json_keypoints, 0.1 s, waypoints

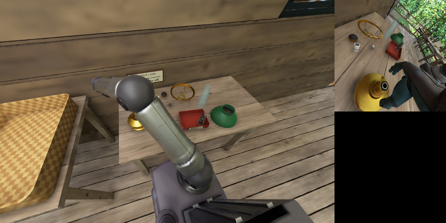R 515 200 175, 0 0 -100, -22 -98 0, 79, tips 15 -1 124, 24 94 125, 7 94 125, -10 40 66, -22 39 59. Base. Head -17 52. Camera 14 133 730, 59 -18 -79, -29 -96 0
{"arm": {"points": [515.4, 199.6, 295.3, 526.1, 248.1, 175.3, 504.3, 151.3, 175.3], "thumb": [14.7, -0.5, 124.4], "index": [23.7, 93.7, 125.1], "middle": [6.5, 93.6, 125.0], "ring": [-9.7, 40.1, 65.6], "little": [-21.7, 39.1, 59.2]}, "base": [0.0, 0.0, 0.000], "head": [-0.296, 0.906]}

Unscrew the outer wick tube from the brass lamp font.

{"arm": {"points": [516.2, 200.3, 287.5, 525.9, 244.3, 167.2, 505.8, 155.0, 167.7], "thumb": [14.7, 4.5, 124.4], "index": [23.7, 87.7, 125.1], "middle": [6.5, 88.6, 125.0], "ring": [-9.7, 40.2, 65.7], "little": [-21.4, 39.4, 58.9]}, "base": [0.3, 0.0, 0.000], "head": [-0.295, 0.905]}
